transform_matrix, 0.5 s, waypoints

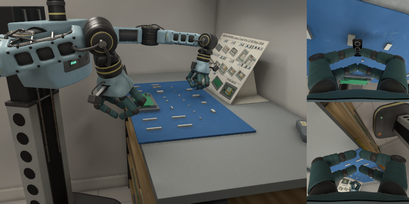R 418 -320 139, 7 33 -94, -98 19 0, 4, tips 19 -10 109, 19 10 109, -19 9 109, -19 -10 109. L 548 248 47, -20 -15 -97, 59 -81 0, 6, tips 19 11 109, 19 -12 110, -19 -6 108, -19 6 108. Base. Camera 651 -918 401, -23 91 -33, 97 24 -1
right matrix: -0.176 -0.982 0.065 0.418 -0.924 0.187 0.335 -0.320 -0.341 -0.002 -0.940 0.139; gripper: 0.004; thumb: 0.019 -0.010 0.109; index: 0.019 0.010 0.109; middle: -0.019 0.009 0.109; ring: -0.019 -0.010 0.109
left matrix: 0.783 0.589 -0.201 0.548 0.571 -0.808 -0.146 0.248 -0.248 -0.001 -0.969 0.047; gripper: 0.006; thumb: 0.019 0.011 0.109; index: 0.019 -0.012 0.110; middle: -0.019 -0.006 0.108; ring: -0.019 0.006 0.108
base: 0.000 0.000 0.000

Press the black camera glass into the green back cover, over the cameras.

right matrix: -0.176 -0.982 0.066 0.418 -0.924 0.188 0.333 -0.320 -0.339 -0.002 -0.941 0.139; index: 0.019 0.011 0.109; middle: -0.019 0.010 0.109
left matrix: 0.304 0.949 -0.077 0.410 0.917 -0.314 -0.248 0.187 -0.259 0.005 -0.966 0.050; gripper: 0.000; thumb: 0.019 0.006 0.106; index: 0.019 -0.003 0.103; middle: -0.019 -0.002 0.105; ring: -0.019 0.002 0.105
